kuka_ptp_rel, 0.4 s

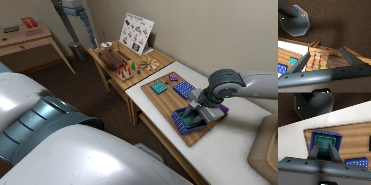R joints 102 28 -104 133 -87 77 -33, 412 -86 61, -2 -1 -100, 69 73 -2, 40. L joints 7 114 10 109 119 -97 22, 401 533 306, 0 0 -100, 0 100 0, 128. Torso joints 567. Base. Camera 118 40 525, 53 31 -79, 51 -86 0

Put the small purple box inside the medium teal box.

R: PTP_REL {A1 2.69, A2 1.37, A3 2.32, A4 -0.39, A5 4.16, A6 1.45, A7 -2.87}
L: PTP_REL {A1 0.06, A2 -0.02, A3 -0.02, A4 0.03, A5 0.00, A6 -0.02, A7 0.02}
